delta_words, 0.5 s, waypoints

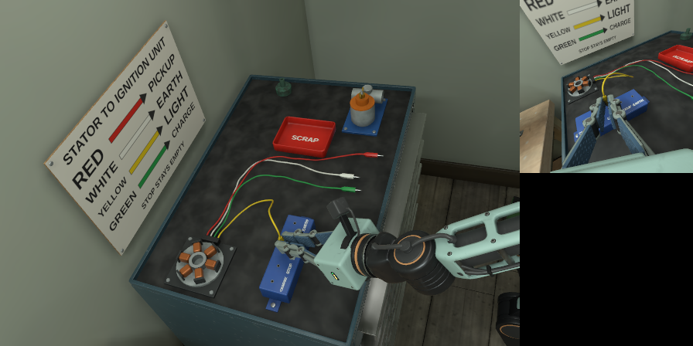R -91 703 451, -69 51 51, 60 1 80, 9. Camera 1742, -15 74 66, 98 20 0

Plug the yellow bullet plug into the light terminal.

R left 2 down 4 close 9
